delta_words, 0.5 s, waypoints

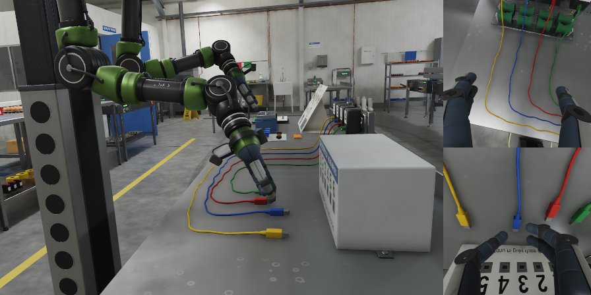R 89 253 727, 40 92 1, -3 0 100, 29, tips 0 -24 146, 12 22 146, -12 22 146. L 112 113 1296, 50 87 -1, -4 2 -100, 126, tips 0 75 145, 12 -74 147, -12 -74 147. Base. Camera 1160, -1 20 98, 100 6 0

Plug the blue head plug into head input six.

R right 12 down 38 tipleft 20 open 1t500500500i500500500m500500500 L right 1 tipaway 0 B500500500
